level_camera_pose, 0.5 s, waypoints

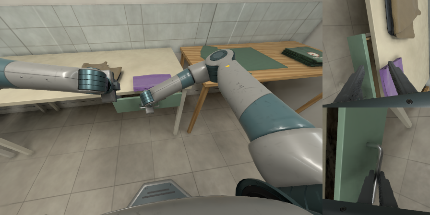R -85 590 529, -8 85 53, 13 53 -84, 12. L -238 382 464, -10 71 70, -10 -70 70, 60. Base. Head -8 48. Camera 1305, 0 75 67, 100 0 0
R479648382492585553513553416012 L440595366490571570490430570060 B500500500 E500500

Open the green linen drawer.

R479648378492585552513553416000 L441595366
